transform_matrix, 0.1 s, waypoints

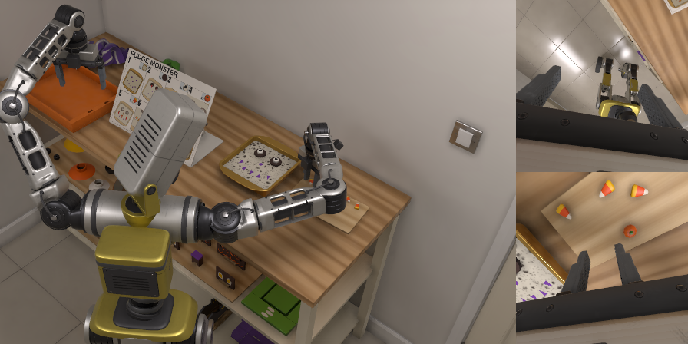R 443 -465 92, 0 0 -100, -75 -66 0, 36. L 396 240 454, 0 0 -100, 0 -100 0, 110. Base. Camera -1020 -341 1477, 73 3 -68, 8 -100 4
right matrix: 0.660 -0.751 0.001 0.443 -0.751 -0.660 0.002 -0.465 -0.001 -0.002 -1.000 0.092; gripper: 0.036
left matrix: 1.000 0.002 0.000 0.396 0.002 -1.000 -0.002 0.240 0.000 0.002 -1.000 0.454; gripper: 0.110
base: 0.000 0.000 0.000

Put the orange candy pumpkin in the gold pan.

right matrix: 0.640 -0.768 -0.007 0.410 -0.768 -0.640 -0.002 -0.492 -0.003 0.007 -1.000 0.074
left matrix: 1.000 0.001 0.000 0.397 0.001 -1.000 -0.001 0.240 0.000 0.001 -1.000 0.454
